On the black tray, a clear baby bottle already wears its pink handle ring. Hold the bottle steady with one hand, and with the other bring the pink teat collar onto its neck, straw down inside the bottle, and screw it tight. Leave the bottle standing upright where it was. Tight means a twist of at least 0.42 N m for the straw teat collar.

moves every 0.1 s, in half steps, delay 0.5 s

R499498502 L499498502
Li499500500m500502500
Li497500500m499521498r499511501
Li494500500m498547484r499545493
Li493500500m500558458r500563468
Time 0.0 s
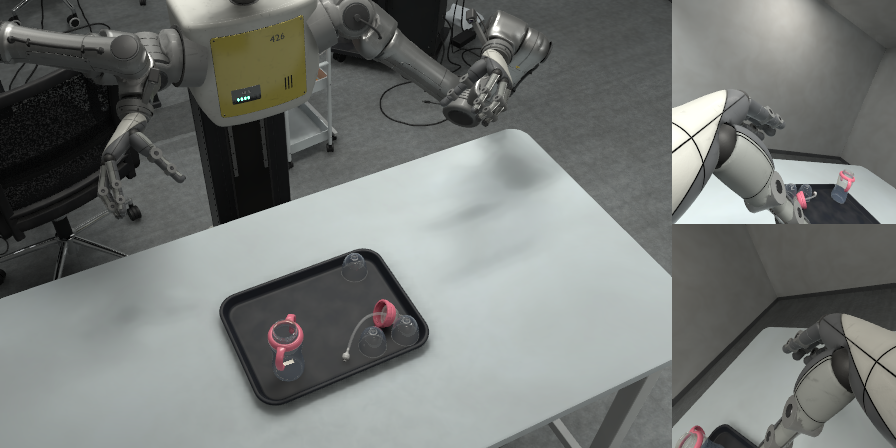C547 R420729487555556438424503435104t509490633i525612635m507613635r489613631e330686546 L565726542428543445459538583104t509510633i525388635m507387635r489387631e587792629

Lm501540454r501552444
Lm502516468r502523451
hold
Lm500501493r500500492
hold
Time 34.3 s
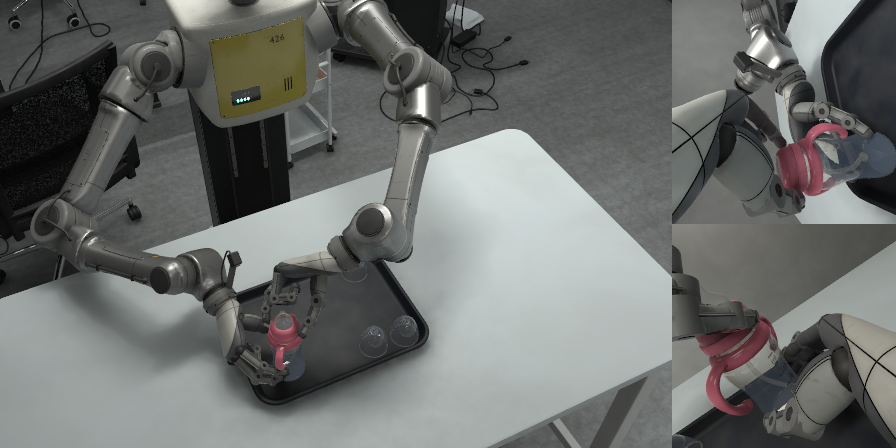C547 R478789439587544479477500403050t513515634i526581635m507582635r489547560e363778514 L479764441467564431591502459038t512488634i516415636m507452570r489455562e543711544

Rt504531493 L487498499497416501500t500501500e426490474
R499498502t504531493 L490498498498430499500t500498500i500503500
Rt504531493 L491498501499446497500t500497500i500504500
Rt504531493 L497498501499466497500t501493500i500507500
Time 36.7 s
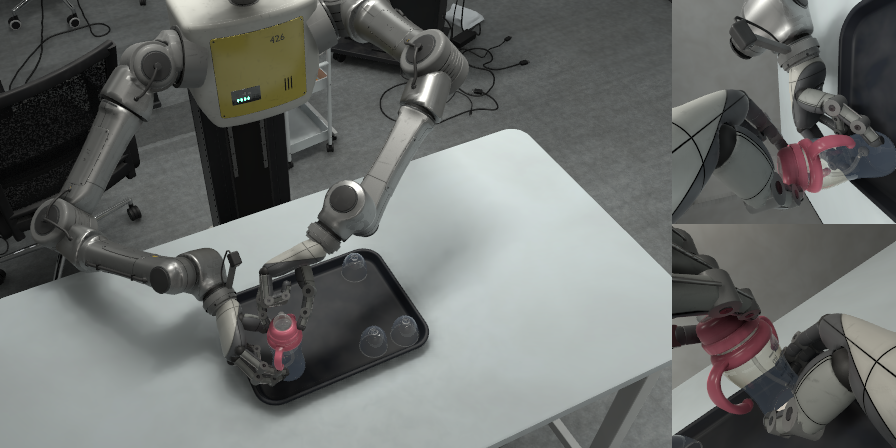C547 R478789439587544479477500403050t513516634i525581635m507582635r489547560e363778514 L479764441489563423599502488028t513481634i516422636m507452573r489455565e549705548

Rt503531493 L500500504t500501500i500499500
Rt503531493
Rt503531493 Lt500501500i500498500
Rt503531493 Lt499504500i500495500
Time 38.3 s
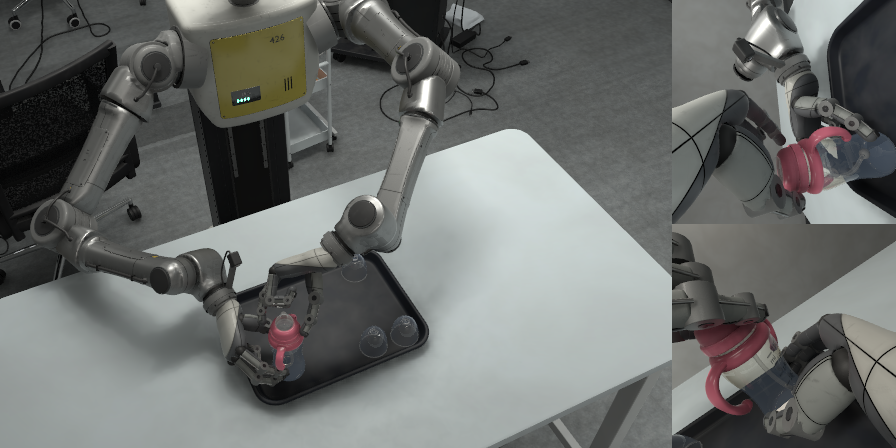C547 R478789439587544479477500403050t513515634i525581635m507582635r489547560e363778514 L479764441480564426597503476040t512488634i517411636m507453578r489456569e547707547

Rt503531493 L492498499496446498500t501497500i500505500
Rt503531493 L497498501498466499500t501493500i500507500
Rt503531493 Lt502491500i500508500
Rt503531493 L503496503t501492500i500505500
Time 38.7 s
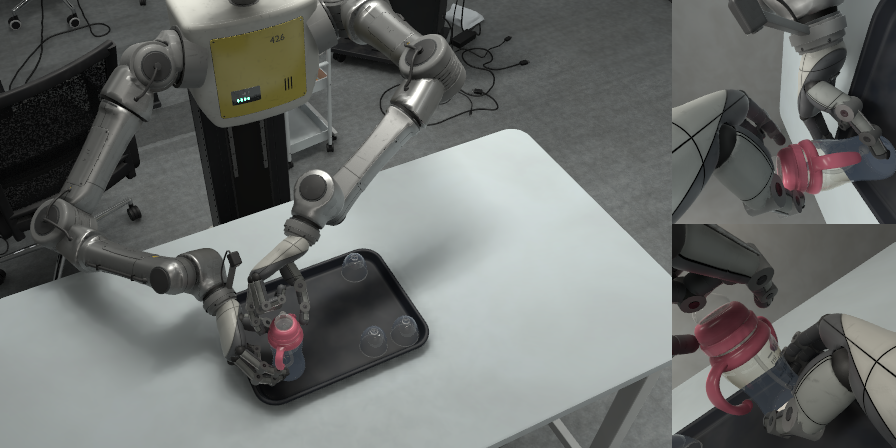C547 R478789439587544479477500403050t513515634i525581635m507582635r489547560e363778514 L478764441525564427593505536039t512487634i516411636m507453580r489457571e548707547

Rt503531493 Lt499501500
Rt503531493 Lt500497499i501508498m500500499r500500499
Rt503531493 Lt500497499m500500497r500500497
Rt503531493 L503496503500510500500t501492499i501509499
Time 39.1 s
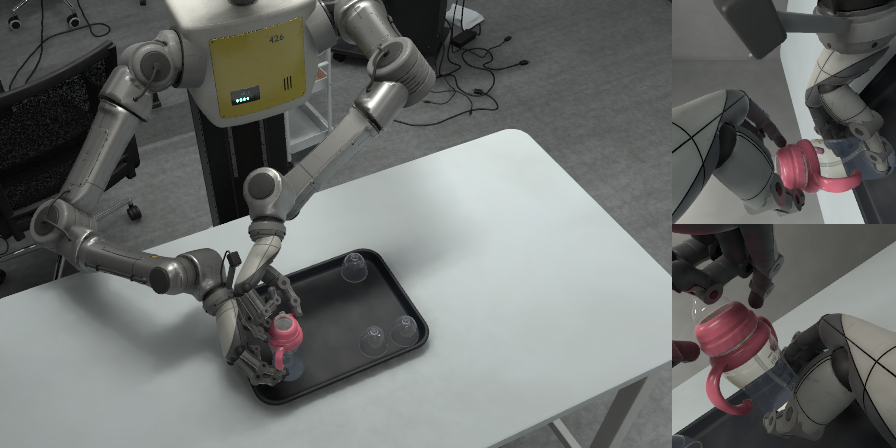C547 R478789439587544479477500403050t513515634i525581635m507582635r489547560e363778514 L477765441552563443571505570033t513484634i516416636m507453580r489457571e534706542

Rt503531493 L504498506500524500500t500492499m500500497r500499497
Rt502531493 L510498508501540498500t500492499
Rt502531493 L511498509501556498500t500493499
Rt502531493 L512500507501564498500t500493499
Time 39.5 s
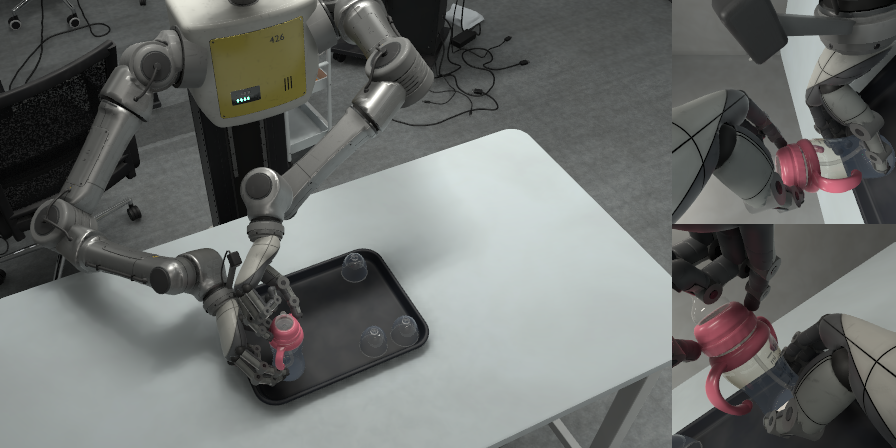C547 R478789439587544479477500403050t513515634i525581635m507582635r489547560e363778514 L478764441553563443570505571031t513483634i516419636m507453580r489457571e533706542

Rt502531493 L512500507502568501500t500492499i501509498m500500499r500500499
Rt502531493 L513500505502568501500t500489499i501511498m500499498
Rt502531493m500484496 L514500504503568499500t500488499i501512498r500500498
Rt502531493 L512500503503568499500t500487498i501512498m500500498
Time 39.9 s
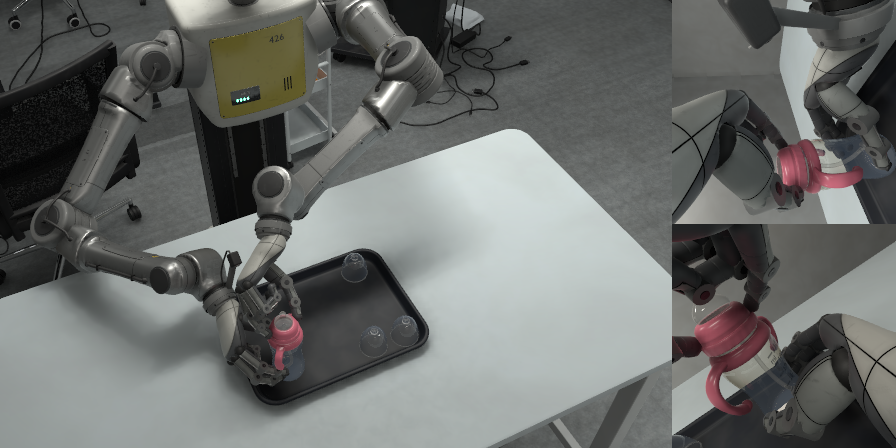C547 R478789439587544479477500403050t513515634i525581635m507582635r489547560e363779514 L478764441543562435581504558028t513482634i516421636m507453576r489456567e540706544

Rt502531493 L511500500503568499500t501485498i502513498e459518479
Rt502531493 L511500500503558499500t501484497i502515497m500500498r500499499e452536474
Rt502531493 L508500501503542499500t501485498r500499499e451540471
Rt502531493 L504500502502526501500t500493499i501507499m500499500e461534479
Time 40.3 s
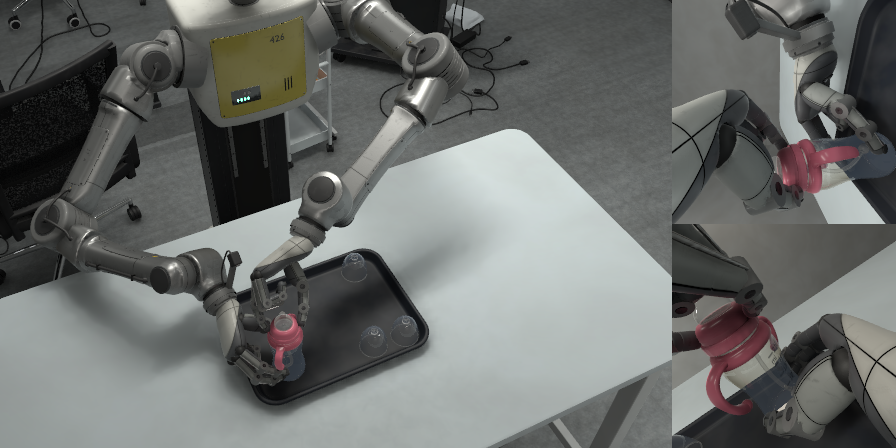C547 R478789439587544479477500403050t513515634i525581635m507582635r489547560e363778514 L478764441509562422599503513028t513482634i516422635m507453575r489456566e551707548

Rt502531493 L501500503t500501500i501500500m500500501r500501501
Rt502531493 Li500499500r500501501
Rt502531493 L500500504t500501500i500499500
Rt502531493 Lt500501500i500499500
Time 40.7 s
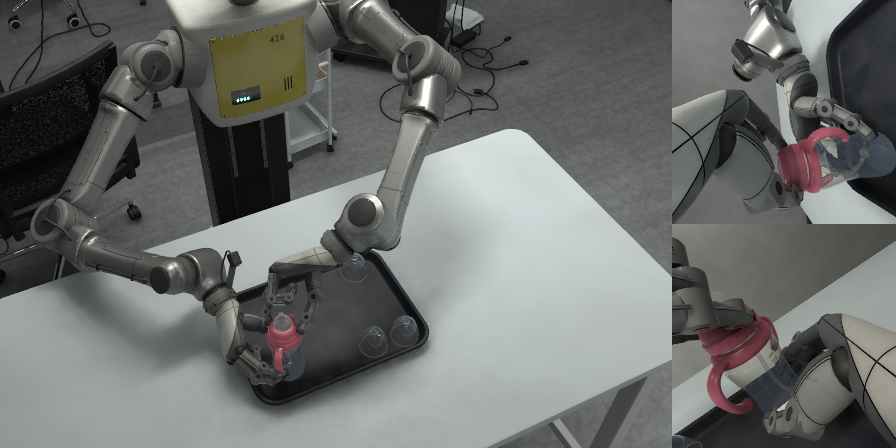C547 R478789439587544479477500403050t513516634i525581635m507582635r489547560e363778514 L479764441473563428594501466027t513481634i516422636m507453572r489455565e545708546

Rt502531493 Lt500502500i500498500
Rt502531493 Lt499504500i500496500
Rt502531493
Rt502531493 Li500499500
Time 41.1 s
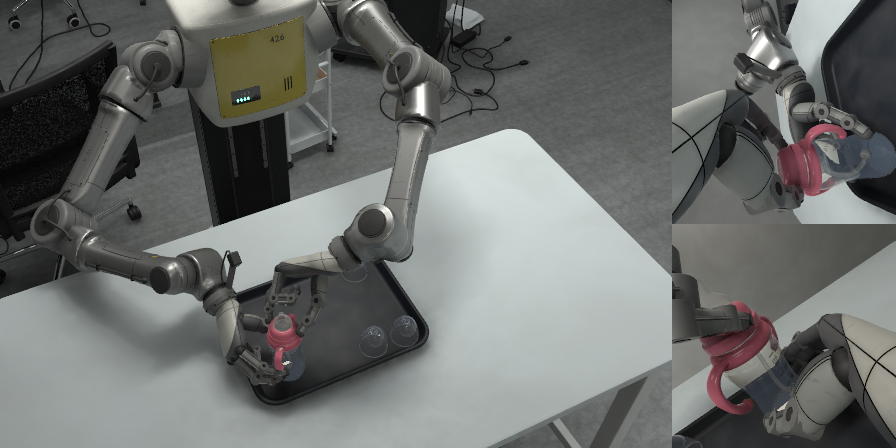C547 R478789439587544479477500403050t513516634i525581635m507582635r489547560e363778514 L480764441465564432590502456030t513482634i516421636m507452573r489456565e542711544

Rt502531493 Li500499500m500500502r500500501
Rt502531493 L498498504500488500500t499503500i500495500m500501504r500501504
Rt502531493 L496496505500470500500t500502500m500500505r500501505
Rt502531493 L493494506499450502500t500499500m500500505
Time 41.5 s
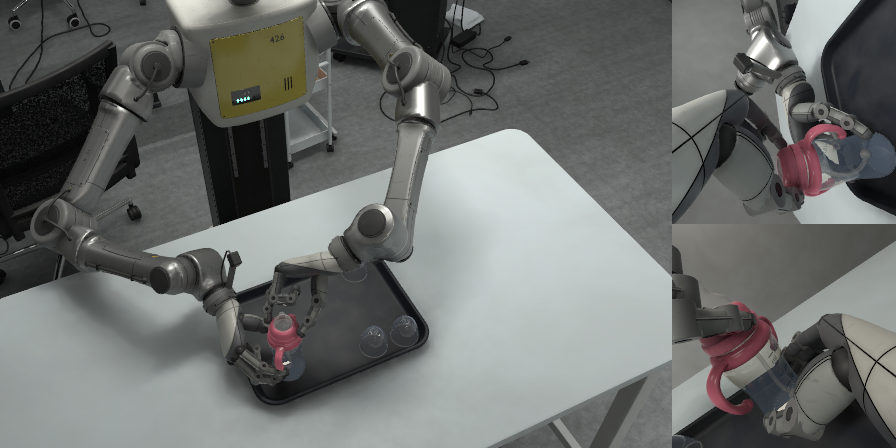C547 R478789439587544479477500403050t513515634i525581635m507582635r489547560e363778514 L480764441465564432590502456033t513485634i516418636m507452573r489456565e542711544

Rt502531493 L489494506498430504500r500500502
Rt502531493 L487494505497420503500t500499500r500500502
Rt502531493 L487494505497418503500
Rt502531493 L488496504497416503500
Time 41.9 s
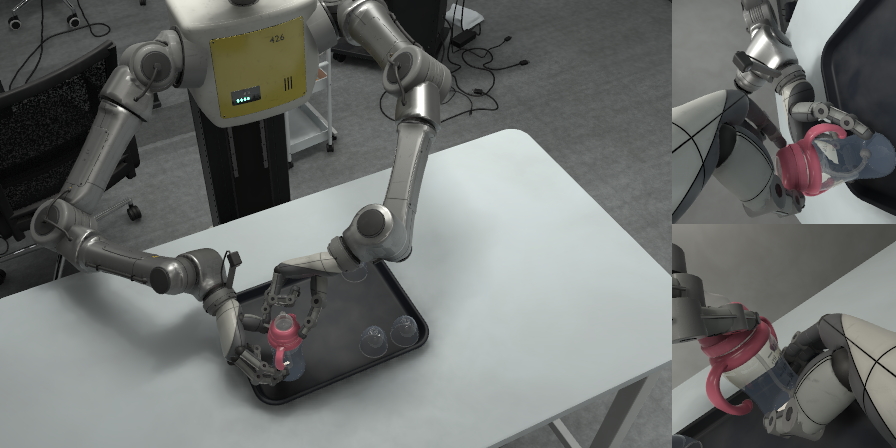C547 R478789439587544479477500403050t513515634i526581635m507582635r489547560e363778514 L479765441467564431591502459037t512487634i516415636m507453575r489456566e542710544

Rt502531493 L487498499497416501500t500501500i500501500
Rt502531493 L490500498498430499500t500498500i500503500e419498471
Rt502531493 L492498499497446497500t500496500i500504500
Rt502531493 L497496501497466497500t501493500i500506500
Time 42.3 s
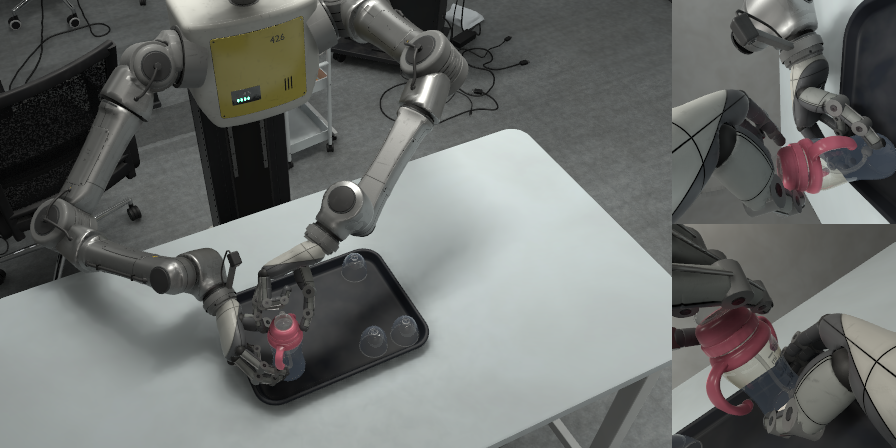C547 R478789439587544479477500403050t513515634i526581635m507582635r489547560e363778514 L478764441502564423600504506038t512487634i516412636m507453580r489457571e550706548

Rt502531493 Lt501491500i500508500
Rt502531493 Lt501492500i500506500
Rt502531493 Lt499502500i500503500
Rt502531493 Lt499497499i501508498m500500499r500500498
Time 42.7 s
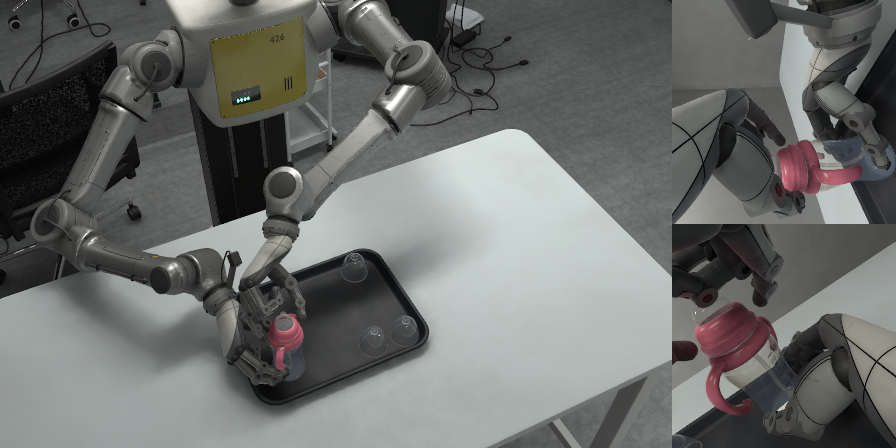C547 R478789439587544479477500403050t513515634i526581635m507582635r489547560e363779514 L478765440543564436580505560038t512487634i516413636m507453580r489457572e540708544

Rt502531493 Lt500496499m500500497r500500497
Rt502531493 L501498503500510500500t500492499i501509499
Rt502531493 L504498506500524500500t501491499m500500497r500499497
Rt502531493 L510500508500540500500t500490499i501509499m500500498
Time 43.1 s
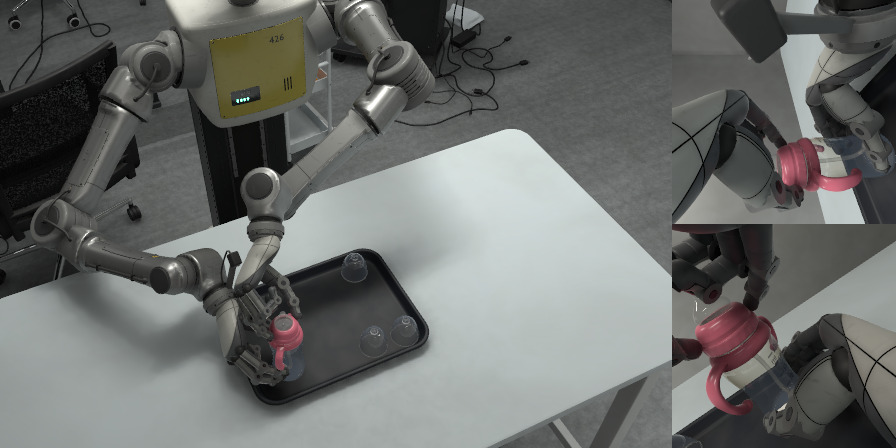C547 R478789439587544479477500403050t513515634i526581635m507582635r489547560e363779514 L478764441553563443570505571029t513481634i516419636m507453580r489457572e534708542

Rt502531493 L510500508503556499500t500489499i501511498m500500498r500499498
Rt502531493 L511500509503566499500t501488499i502513498m500500498r500500498
Rt502531493 L512500507502568501500t501486498i502514497m500500498r500500498
Rt502531493 L513500505502568501500t501485497i502515497m500500498r500500498
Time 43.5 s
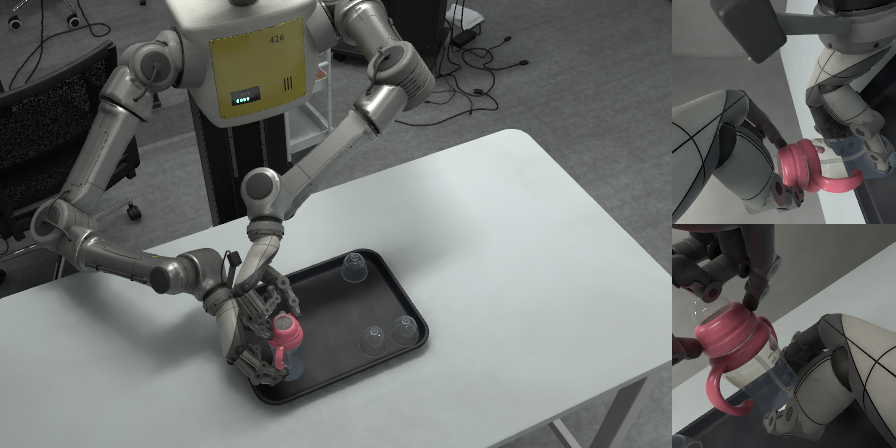C547 R478789439587544479477500403050t513515634i526581635m507582635r489547560e363779514 L477764440552562441572505569029t513482634i516421635m507453577r489457569e535708542

Rt502531493 L512500503503568499500t501483497i502516497m500500498r500499498
Rt502531493 L512500503503568499500t501482497i502517497m500499498e472486490
Rt502531493 L513500501503568499500t501481497i502518496m500499498r500499498
Rt502531493 L513500501503558499500t502479496i503520495
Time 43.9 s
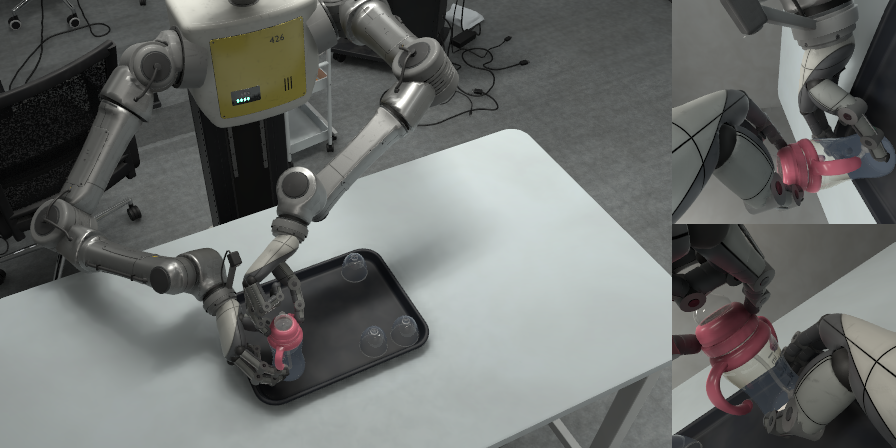C547 R478789439587544479477500403050t513515634i526581635m507582635r489547560e363779514 L478764441527562427593503537028t513481634i516422636m507453575r489455566e548708546

Rt502531493 L508500501503544499500t501478496i503521495m500500498
Rt502531493i499486498 L504500502502526501500t501477495i503522494r500500499
Rt502531493 L501500503500510500500t501476495i503523494m500500498
Rt502531493 L500500504t502476495r500499498
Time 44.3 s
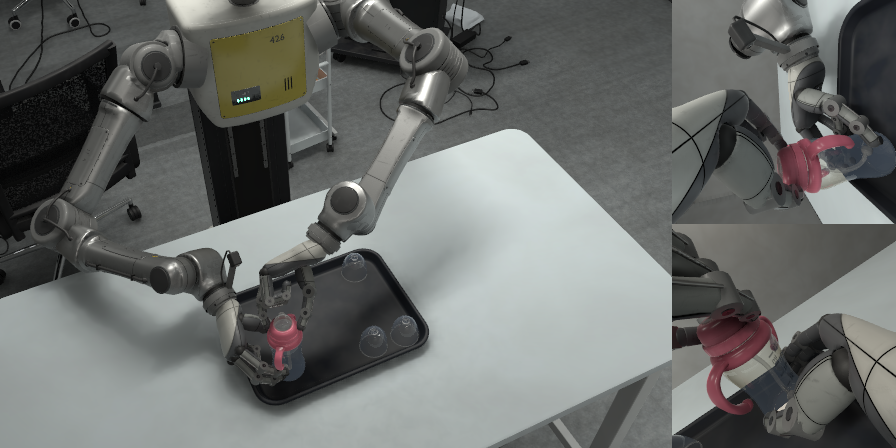C547 R478789439587544479477500403050t513516634i525581635m507582635r489547560e363778514 L479764441489563423599502488028t513481634i516422636m507452572r489455564e549705548

Rt502531493 Lt502477495
Rt502532492i498485497m499483495 Lt501479496i503520495
Rt503542487i498480495m499478493 Lt500490499i501509499r500500501
Rt504544486i498479494m499477492 Lt500501500i500499500r500501501
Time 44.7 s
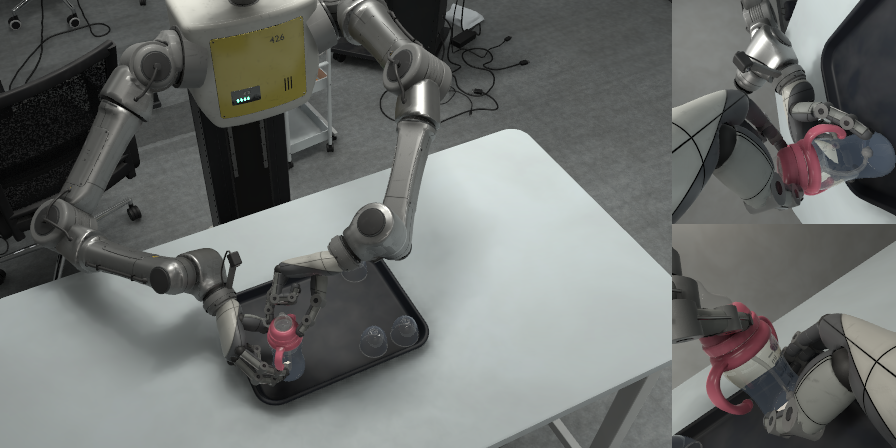C547 R478789439587544479477500403050t513516634i526581635m507582635r489547560e363778514 L480764441465564431590502456027t513481634i516423636m507452570r489454562e541710544

Rt504544486i498479495
Rt504543486
Rt504543486 Lt500501500i500499500
Rt504543486 Lt500501500i500498500
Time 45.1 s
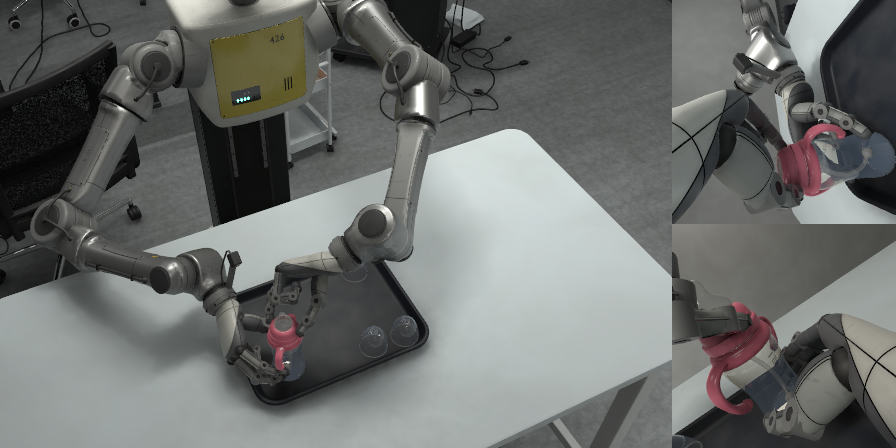C547 R478789439587544479477500403050t513516634i526581636m507582635r489547560e363778514 L480764441465564432590502456027t513481634i515423636m507452568r489453560e541710544

Rt504543486 Lt499504500i500494500m500500502r500500502
Rt504543486 Li501494500m500501506r500501505
Rt504543486 Li501497500m500502508r500501506
Rt504543486 Li501499500m500501508r500501506
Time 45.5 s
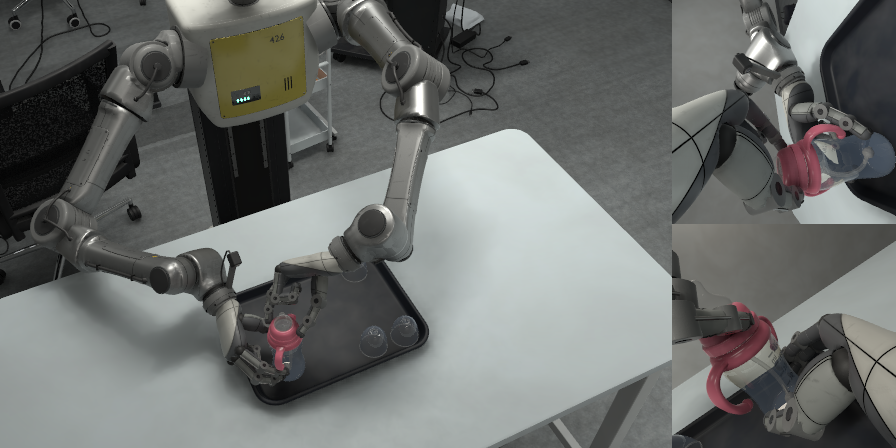C547 R478789439587544479477500403049t513516634i526581636m507582635r489547560e363778514 L480764441465564432590502456030t513483634i515421636m507452568r489454561e541710544

Rt504543486 L498496504500488500500t499503500i500496500r500501505
Rt504543486 L496496505499470502500t500502500m499499503
Rt504543486 L492494508498448504500t500500499
Rt504543486 L489494506498430504500t500498500
